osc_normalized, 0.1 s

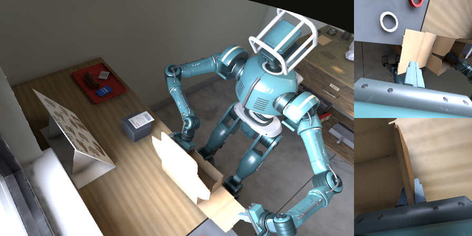R 511 -53 872, 40 11 -91, 2 -99 -11, 9. L 512 351 961, 0 -59 -81, 3 -80 59, 0. Base. Camera 1053 438 1957, -48 -47 -74, -77 62 11

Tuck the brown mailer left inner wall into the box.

[0.002, -0.002, 0.000, 0.052, -0.003, 0.001, 1.00, -0.003, 0.025, -0.104, -0.138, -0.004, 0.001, 1.00, 0.000, 0.000, 0.000]
